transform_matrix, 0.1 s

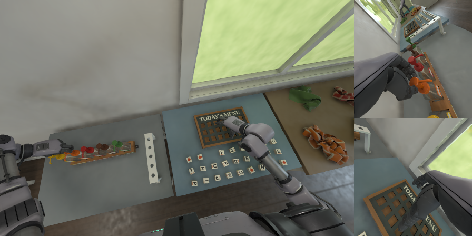R 350 -330 1012, 0 0 -100, 91 42 0, 96, tips 15 -12 123, 26 105 124, 5 106 125, -16 106 122, -40 102 103. L 405 584 1007, -1 0 -100, -18 98 0, 20, tips 9 -28 123, 22 -62 124, 5 -63 124, -12 -43 56, -28 -40 51. Base. Camera 215 -12 1709, 35 -7 -93, -20 -98 0
right matrix: -0.421 0.907 -0.001 0.350 0.907 0.421 -0.001 -0.330 0.000 -0.001 -1.000 1.012; gripper: 0.096; thumb: 0.015 -0.012 0.123; index: 0.026 0.105 0.124; middle: 0.005 0.106 0.125; ring: -0.016 0.106 0.122; little: -0.040 0.102 0.103
left matrix: -0.984 -0.178 -0.005 0.405 -0.178 0.984 -0.001 0.584 0.005 0.000 -1.000 1.007; gripper: 0.020; thumb: 0.009 -0.028 0.123; index: 0.022 -0.062 0.124; middle: 0.005 -0.063 0.124; ring: -0.012 -0.043 0.056; little: -0.028 -0.040 0.051
base: 0.000 0.000 0.000

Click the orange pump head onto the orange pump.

right matrix: -0.422 0.907 0.000 0.350 0.907 0.422 -0.001 -0.330 0.000 0.000 -1.000 1.012
left matrix: -0.984 -0.177 -0.004 0.406 -0.177 0.984 0.001 0.585 0.004 0.002 -1.000 1.009; gripper: 0.005; thumb: 0.024 -0.083 0.086; index: 0.019 -0.032 0.109; middle: 0.005 -0.033 0.107
